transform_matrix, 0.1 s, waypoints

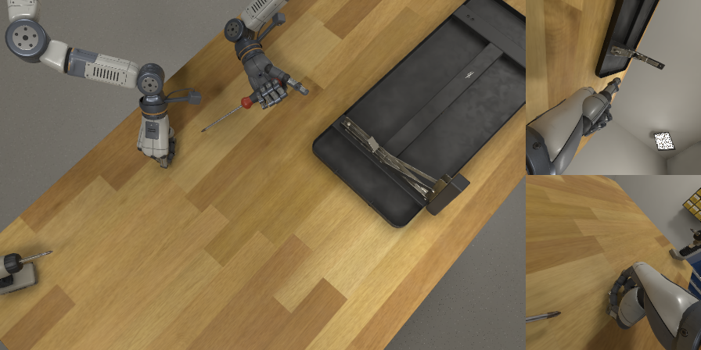R 470 65 3, 1 10 -100, 97 -24 -2, 0, tips 18 37 105, 19 52 107, 7 45 64, -10 42 58, -22 41 52. L 400 339 146, 85 11 52, -40 -52 76, 0, tips 66 -95 80, 22 -36 65, 5 -33 66, -12 -32 66, -28 -38 70. Camera 956 315 1205, -33 -2 -94, 4 100 -3
right matrix: 0.237 0.971 0.008 0.470 0.967 -0.237 0.098 0.065 0.097 -0.015 -0.995 0.003; gripper: 0.000; thumb: 0.018 0.037 0.105; index: 0.019 0.052 0.107; middle: 0.007 0.045 0.064; ring: -0.010 0.042 0.058; little: -0.022 0.041 0.052
left matrix: -0.348 -0.397 0.849 0.400 0.850 -0.516 0.107 0.339 0.395 0.759 0.517 0.146; gripper: 0.000; thumb: 0.066 -0.095 0.080; index: 0.022 -0.036 0.065; middle: 0.005 -0.033 0.066; ring: -0.012 -0.032 0.066; little: -0.028 -0.038 0.070

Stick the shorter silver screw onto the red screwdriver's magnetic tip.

right matrix: 0.072 0.997 -0.007 0.463 0.979 -0.070 0.189 0.074 0.189 -0.021 -0.982 0.005; thumb: 0.018 0.040 0.105; index: 0.020 0.048 0.105; ring: -0.011 0.042 0.058; little: -0.021 0.041 0.052
left matrix: -0.347 -0.396 0.850 0.399 0.849 -0.517 0.105 0.339 0.398 0.759 0.515 0.146; thumb: 0.064 -0.096 0.080; index: 0.022 -0.039 0.059; middle: 0.005 -0.037 0.059; ring: -0.011 -0.033 0.062; little: -0.028 -0.038 0.069
